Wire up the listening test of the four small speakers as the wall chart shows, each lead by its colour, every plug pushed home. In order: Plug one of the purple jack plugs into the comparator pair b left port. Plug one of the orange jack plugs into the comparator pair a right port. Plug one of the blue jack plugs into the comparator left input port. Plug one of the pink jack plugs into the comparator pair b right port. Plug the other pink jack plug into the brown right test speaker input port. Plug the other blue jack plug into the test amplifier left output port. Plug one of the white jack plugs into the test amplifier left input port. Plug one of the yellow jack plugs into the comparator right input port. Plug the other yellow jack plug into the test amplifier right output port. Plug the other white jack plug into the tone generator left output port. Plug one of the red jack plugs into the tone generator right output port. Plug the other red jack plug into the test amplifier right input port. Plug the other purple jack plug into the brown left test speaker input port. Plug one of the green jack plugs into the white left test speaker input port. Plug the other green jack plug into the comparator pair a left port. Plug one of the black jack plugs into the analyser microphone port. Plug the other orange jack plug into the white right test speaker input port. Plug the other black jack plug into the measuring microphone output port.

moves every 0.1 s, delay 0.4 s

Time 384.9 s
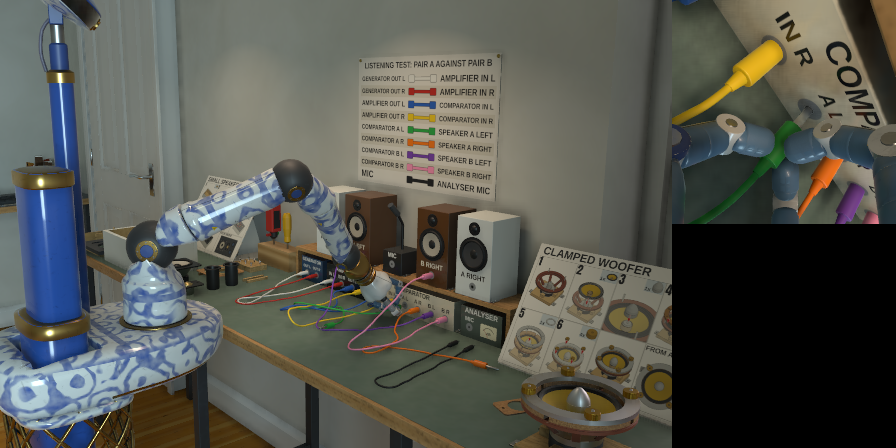C511 R543652713556569546581464454010t500484633i508504630m488508633e476553633

R504500503t500508495i496498498m510492492
Ri495498497m512491491
Rt500510494i495497497m513490490
hold
R500500500
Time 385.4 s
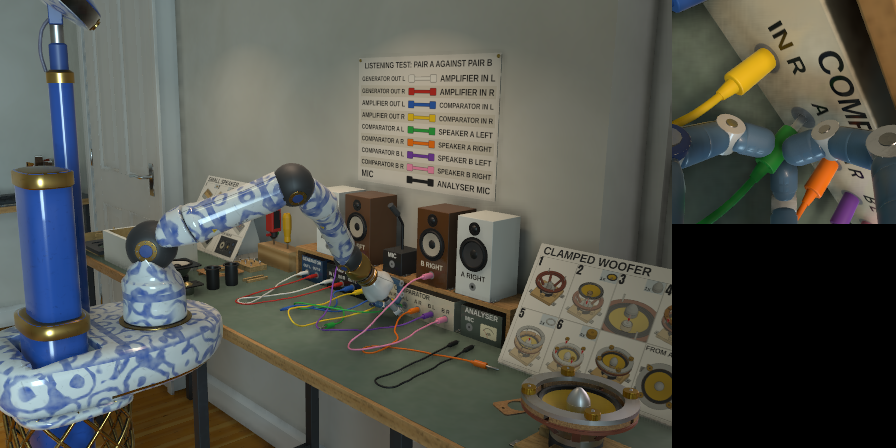C511 R545652714557567547581463455009t500485632i507504629m487507633e477555633

R499500499t500507495i497498498m510493492
Rt500502498i499500499m504497497
Rt500499500i501501500m499500500
Rt500498500
Rt500498500i503502501m498501500
Rt500497500i503502501m497501500
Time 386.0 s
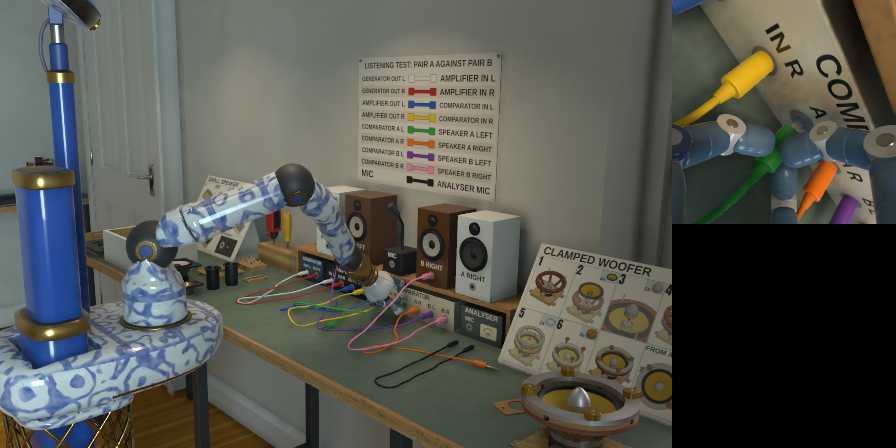C511 R545652715557567547581463455008t500485633i506503628m487508633e477555633

Rt500496500i504502501m496502500
hold
Rt500499499i506503502m498501499
Rt500501500i506503503
Ri505503503m500500499
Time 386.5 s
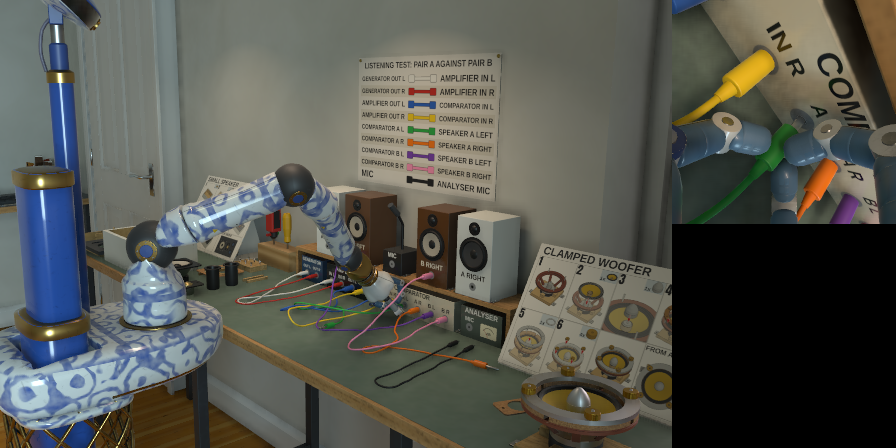C511 R545652715557567547581463455014t500481633i508505629m485509633e477555633

R498501499502500498500t500501500i503502502
R496501498503500496500i502502501
R495500496505500494500
R493501496506500493500
R494501496506500494500e507526472
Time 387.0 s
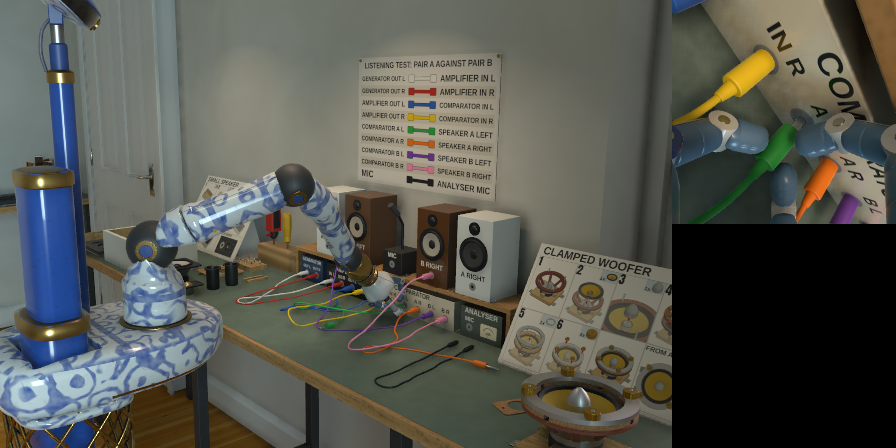C511 R545652715557567548581463455022t500480633i515508632m483510633e477555633

R496500498504500495500
R498500499502500497500
R499500500
hold
hold
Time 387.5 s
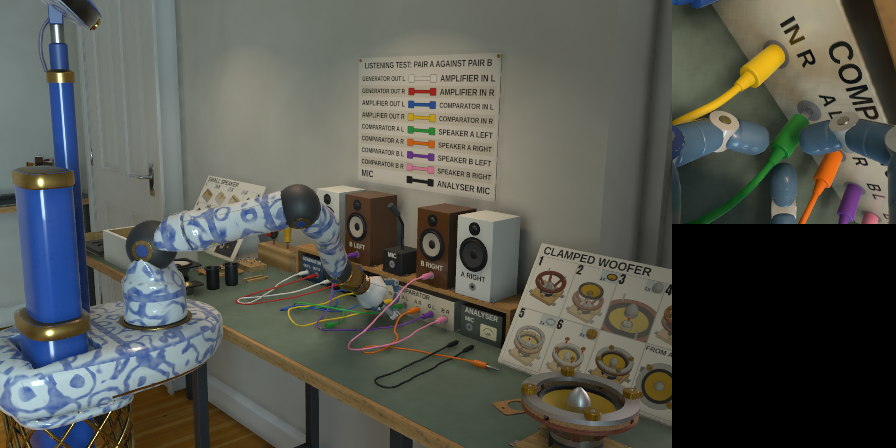C511 R542652713564557553577459451023t500481632i517510632m483510632e480565620

R500500499501499499500
R501501498t500503500i498499500m502499500
Rt500505500i496498500m504498500
hold
Rt500504500i496497500m504498500
Rt500504500i496497500m504498500
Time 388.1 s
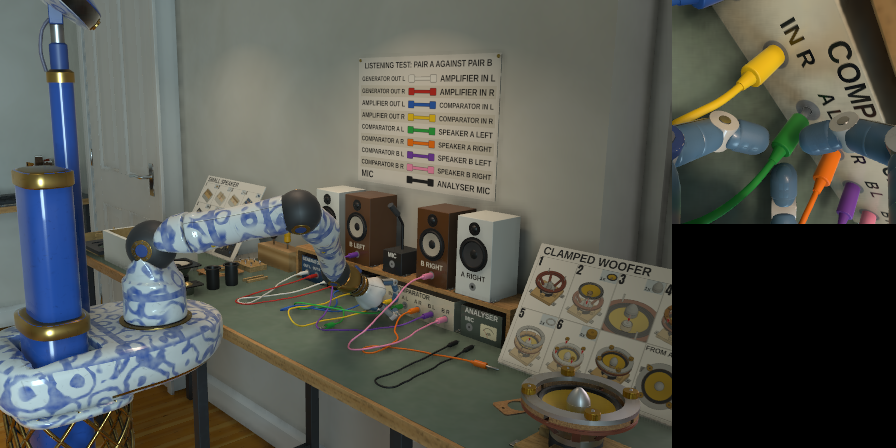C511 R542652712564554554576458451023t500481632i517510632m483510632e481568617

Rt500504500i496497500m504498500
Rt500504500i496498500m504497500
Rt500499500i496498500m504497500
Rt500503498i496498497m504497497
Rt500503497m505498495
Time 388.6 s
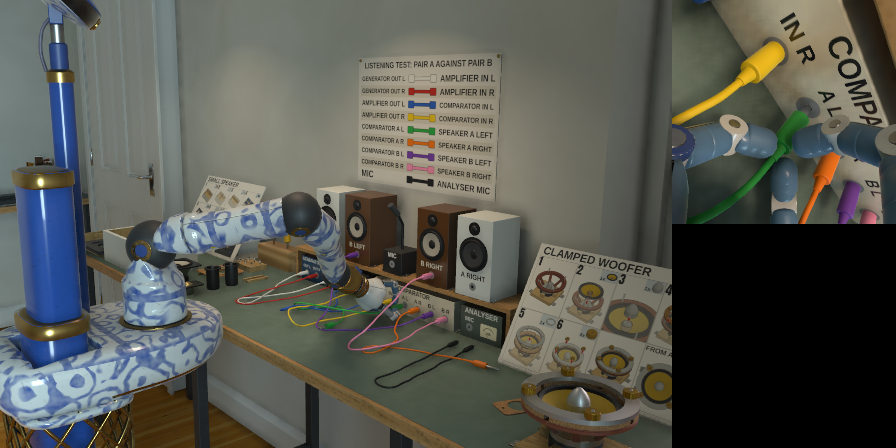C511 R542652712564554554576458451012t500487632i512507632m487507633e481569617

R500500501
Rm504499497
R501499500t500504498i497498498m505498497
R503498501i496497498m505497497
R505498503t500505497i495497497m506497496
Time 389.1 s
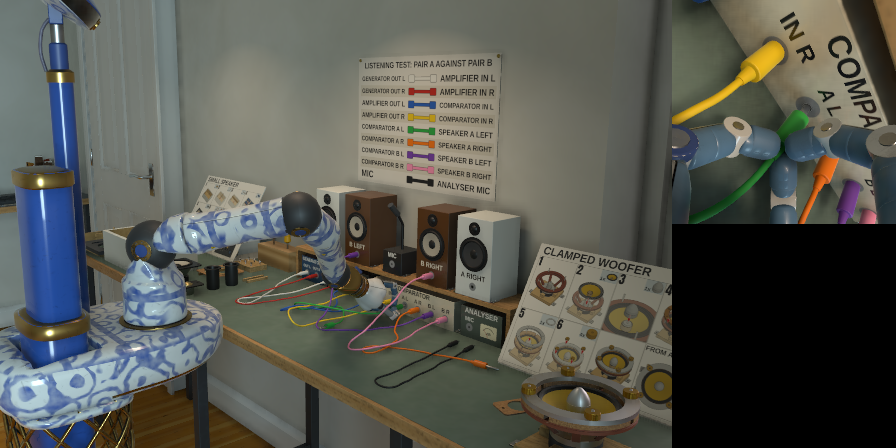C511 R542652712565554554576458451006t500488632i509505632m490506632e481569616

R507499505i494496496m507496495
R509500506
R510500508t500507496i493496495m509496494
R511500509t500506497i495497496m508497495
R508500507
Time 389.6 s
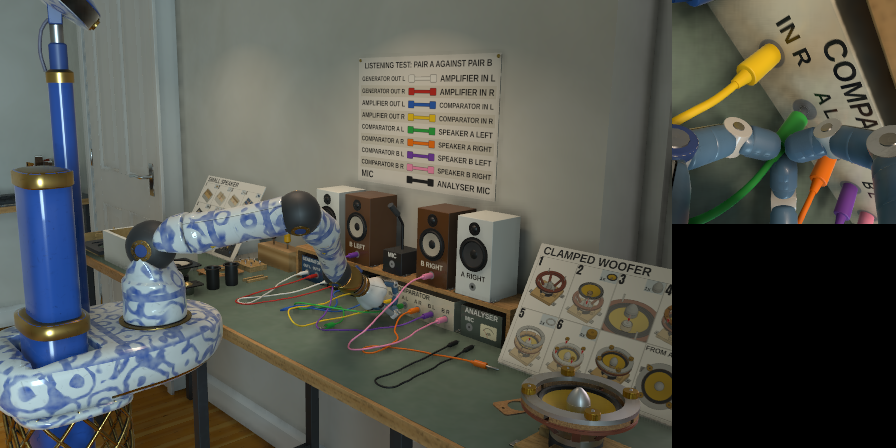C511 R542652712564554554577458451006t500489632i508505631m489506632e481568617

R507499505
Rt500504499i498499499m505498498
R507499505
hold
hold
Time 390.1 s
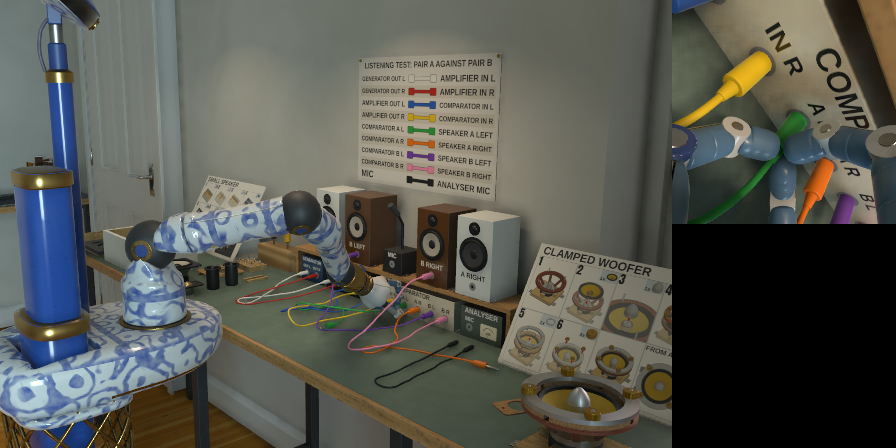C511 R545652714564554554577458451006t500488631i507504630m489505631e481568620

R504500503
R502500501t500504499
R502500501t500501499i501500500m503500499
R502500501t500497500i505503501m499502500
Rt500494501i508504502m496503501
Rt500494501i508504502m496504501
Rt500495502i505503502m496503502
Rt500498501m498502501
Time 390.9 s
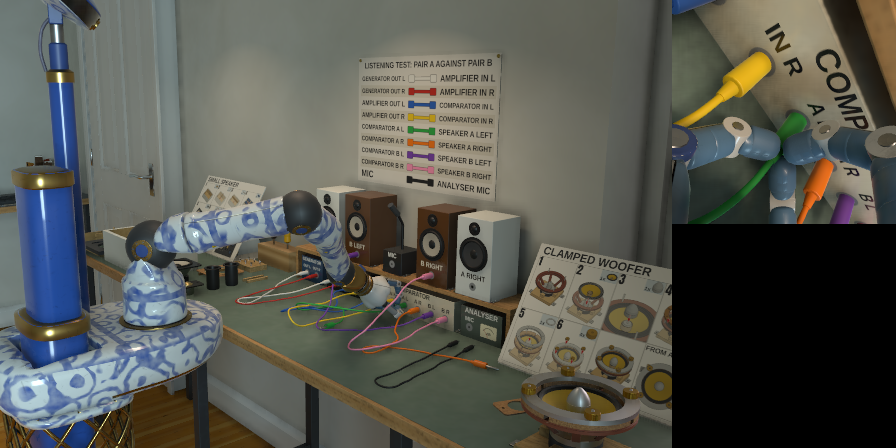C511 R545652714564554554577458451006t500488632i507504630m488505632e481568620

hold
hold
R499500499
R498500498
R500499500t500500499
R502499501501500499500
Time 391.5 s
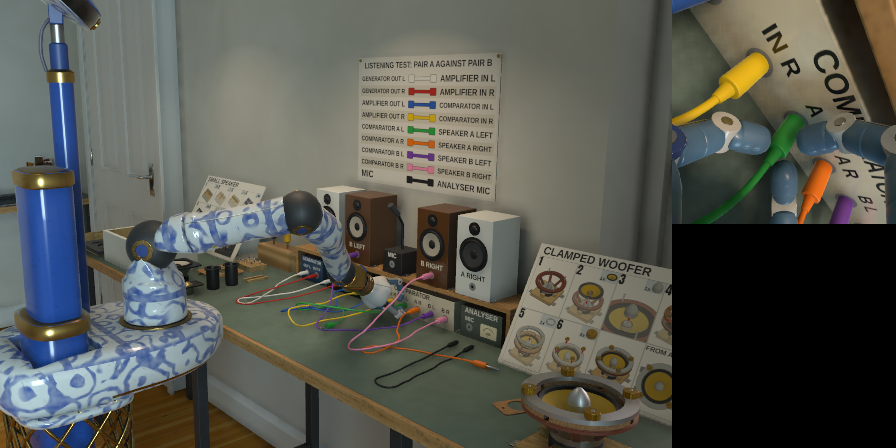C511 R545652715564554554576458451020t500482633i515509633m484509633e481568620

R503500503501500498500
R505500503501500498500
R506500504502500498500m501499500
R505500504502501497500
R506500505502501497500
